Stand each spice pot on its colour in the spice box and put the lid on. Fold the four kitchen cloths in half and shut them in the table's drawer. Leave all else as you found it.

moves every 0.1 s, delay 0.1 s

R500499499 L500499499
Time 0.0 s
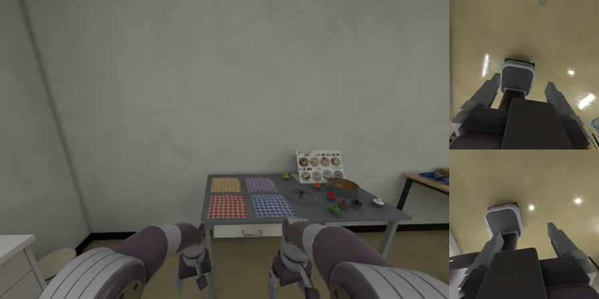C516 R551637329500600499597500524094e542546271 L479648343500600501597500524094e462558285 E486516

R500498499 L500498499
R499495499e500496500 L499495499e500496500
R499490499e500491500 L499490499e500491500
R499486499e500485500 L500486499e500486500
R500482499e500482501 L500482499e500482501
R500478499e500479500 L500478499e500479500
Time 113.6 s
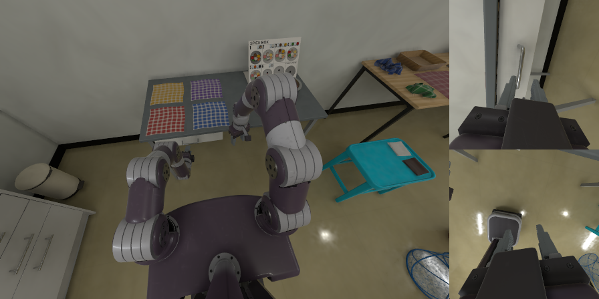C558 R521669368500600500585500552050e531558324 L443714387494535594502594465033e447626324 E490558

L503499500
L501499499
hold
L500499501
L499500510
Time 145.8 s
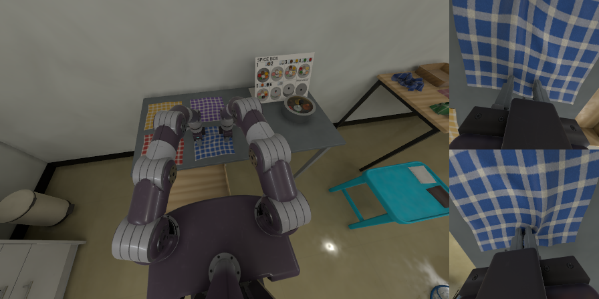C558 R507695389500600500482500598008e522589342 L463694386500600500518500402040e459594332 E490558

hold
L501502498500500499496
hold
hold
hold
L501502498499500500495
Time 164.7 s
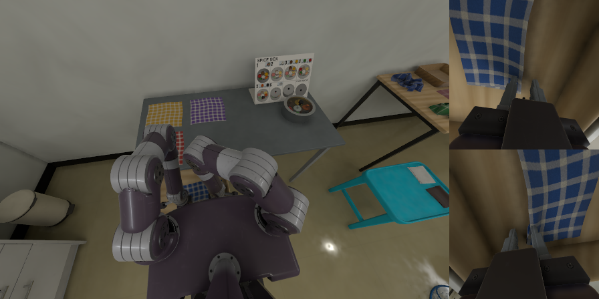C558 R494720301500600500483500598030e487593305 L451719296500600500517500402029e450598324 E490558

R501476498 L501476498
R500472500 L500472501
R500471504 L500470504
R499471507 L500470507
R499471508 L499472508
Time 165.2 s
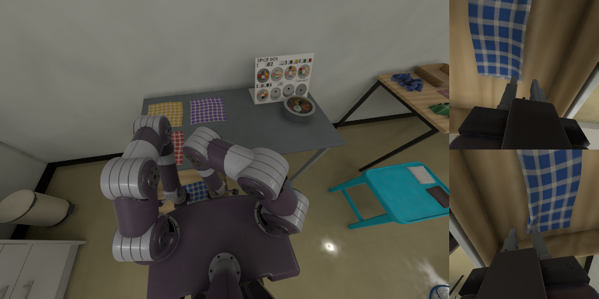C558 R495707302500600500483500598030e492578304 L451706297500600500517500402029e450582321 E490558

R499474507 L499475508
R499478506 L499478507
R499484505 L500483505
R499488504 L500488503
R500493502 L500494502
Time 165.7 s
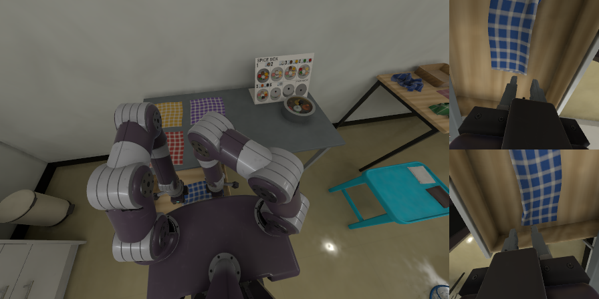C558 R494695305500600500483500598030e497568303 L450695300500600500517500402029e449569316 E490558

hold
hold
R501500499
R501499500 L501498501
R501495507 L501494507
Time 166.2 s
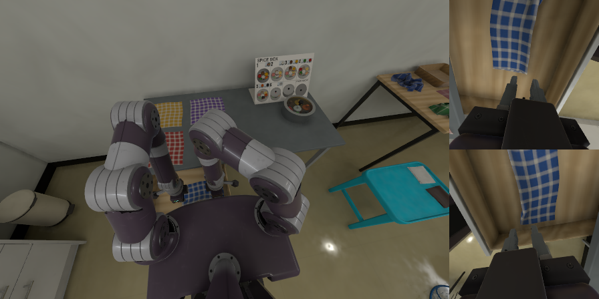C558 R494694306500600500483500598030e497568303 L450694301500600500517500402029e449569315 E490558

R502489517 L501489516
R502483527 L501484527
R503479535 L502479535
R504476540 L502476541
R504476544501500500496 L502476543500500501496
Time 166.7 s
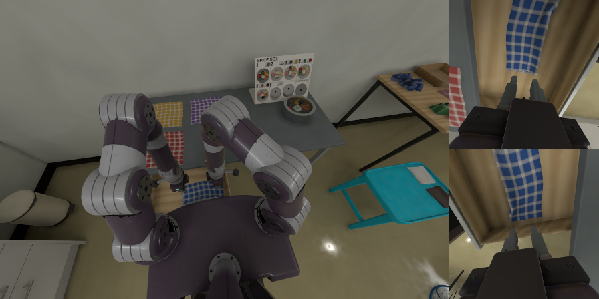C558 R495686321500600500482500598030e506561309 L450685316500600500517500402029e451558311 E490558

R505479545 L503480544501500500500
R506484546501500500493 L504485546501500500495
R507490549502500500500 L505490548502500500500
R507494551502500500495 L506494549502500500495
R508495550503500500500 L506496549502500500500
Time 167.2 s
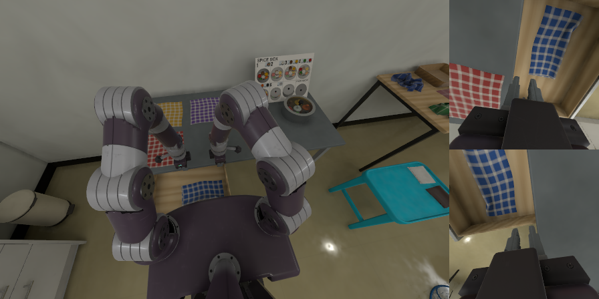C558 R497678345499600501483499598017e515559318 L452678340500600501517501402016e452557312 E490558

R508496550503500500495 L506497549503500500495
R507496550 L506497549
R506497550503500501497 L505498549503500500497
R505500551506500502500 L504500550506500500500
R504503552510500502493 L502503551510500500494
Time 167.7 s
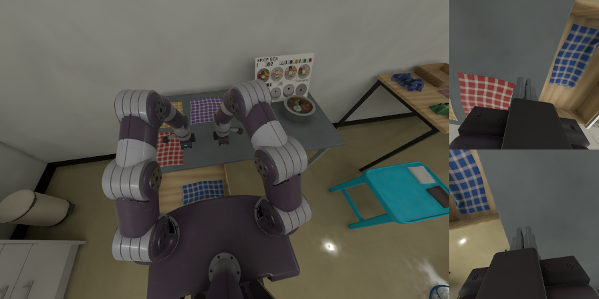C558 R501677372497600506483494598007e519566328 L455677367500600506517506402006e454566320 E490558

R501505552513500503500 L500505551513500499500
R499506552515500503500 L498507552516500499500
R499507552516500504500 L498508552517500500500
R499508553516500504500 L498508552517500500500
R499508553516500504500 L498508552516500500500
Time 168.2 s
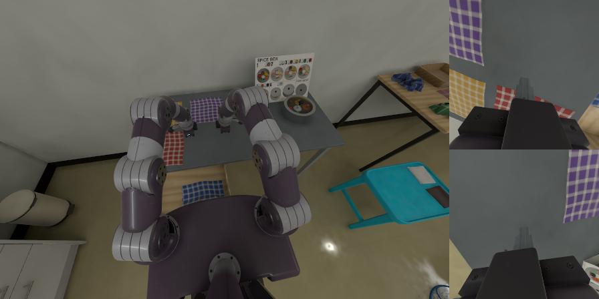C558 R501681399492595529484470594000e522577336 L454681394501595530517530406000e453578327 E490558

R498507553516500504500 L497508552516500500500
R498506553516501504500 L497507551517500500500
R499506551516501504500 L497506550517500500500
R499505546515500504500 L497506545515500500500
R499504539513500503500 L498505538513499500500
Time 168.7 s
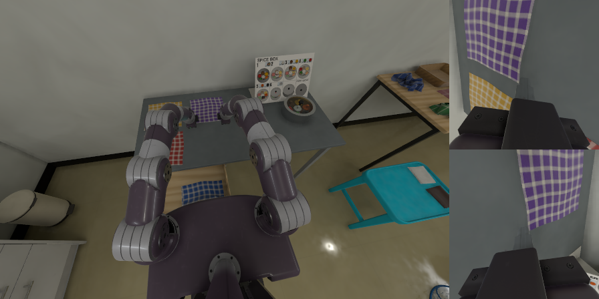C558 R500685426486584552487446583000e523594343 L453685421501584554517553417000e452597332 E490558

R499503529510500502500 L499503529511499500500
R499501520508500502500 L499501520508500500500
R499500510 L499500510
hold
hold
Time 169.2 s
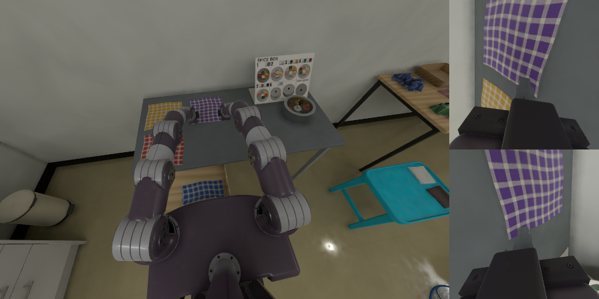C558 R500686436484578561488438577000e524602345 L453686431500578562518561423000e452607333 E490558

L500499498501500500500
hold
hold
R500502499 L500501499
R499504499 L500504499
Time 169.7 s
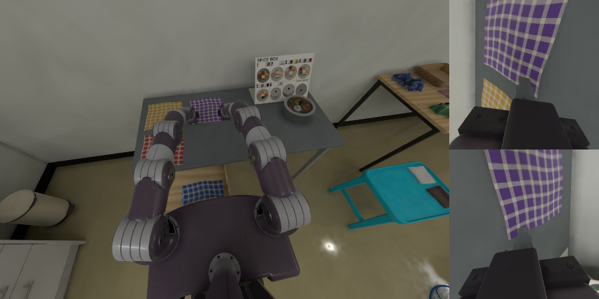C558 R500687436484578561488437577000e524603346 L452686431500578563518562423000e452607334 E490558

R499507499 L499506500
R498508500 L499507500
R498509500 L499509500
R498509499 L499508500
R498508500 L499508499
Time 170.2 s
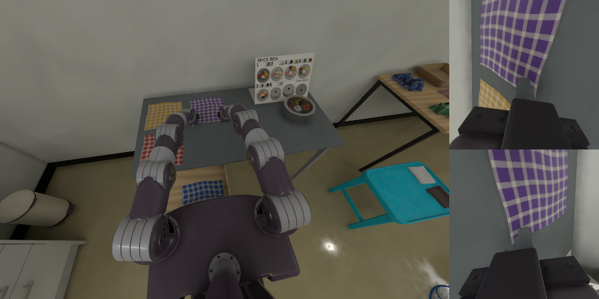C558 R499692437484578561488437577000e523608346 L452691431500578563518562423000e452613334 E490558

R499507500 L499507500
R499505499 L499505500
R500503499 L500503499
R500502499 L500502498
hold
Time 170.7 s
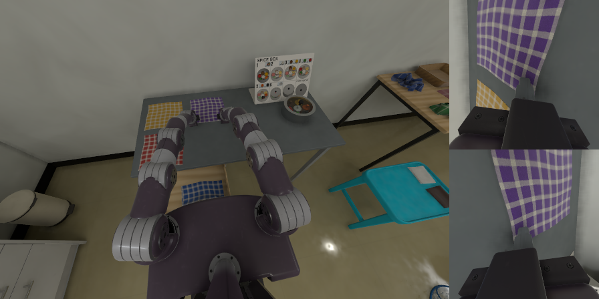C558 R498695437484578561488437577000e523612346 L452693432500578563518562423000e452617334 E490558

hold
R501500495499500500500 L500502494499500500500
R501501490498500500500 L501502489497500500500
R502501483496500499500 L502503482495500500500
R503502477494500499500 L504503476494500500500
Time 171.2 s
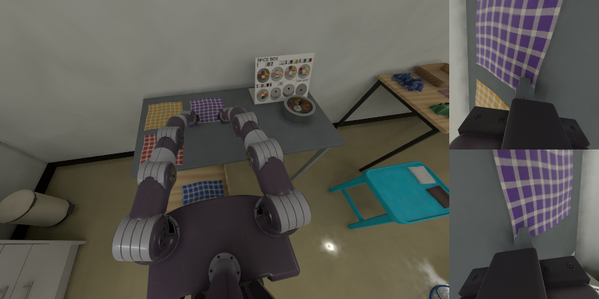C558 R499695434484579559488439578000e523608345 L452693429500579561517560422000e452613333 E490558

R504502475493500498500 L504503473493500499500
R504502474492500498500 L504503472492500499500
R503502474492500498500 L503503473492500500500
R503502474492500499500 L504503473492500500500
R504502474493500499500 L504503472491500499500
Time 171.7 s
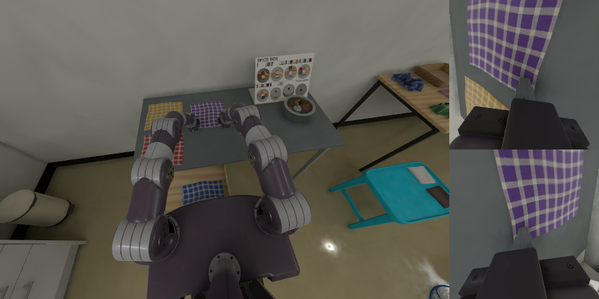C558 R500695422486585550487448585000e523599344 L454693418501585553517552416000e453601333 E490558

R504502474493500498500 L504503472491500499500
R504502474492500498500 L503503472492500500500
R504502473492500498500 L503503472492500500500
R503502473492500498500 L503503472492500500500
R503502474492500498500 L504503472492500500500
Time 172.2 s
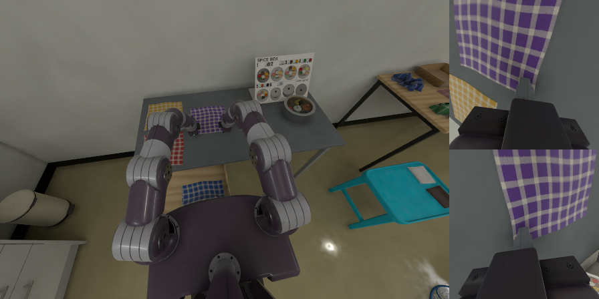C558 R502695410488591540485458590000e523591342 L456694405501591542517541411000e454593331 E490558

R504502474492500498500 L504503472492500500500
R504502473492500498500 L504503473491500500500
R503502473493500498500 L504503472491500499500
R503502474493500498500 L503503472492500499500
R504502473492500498500 L503503472492500500500
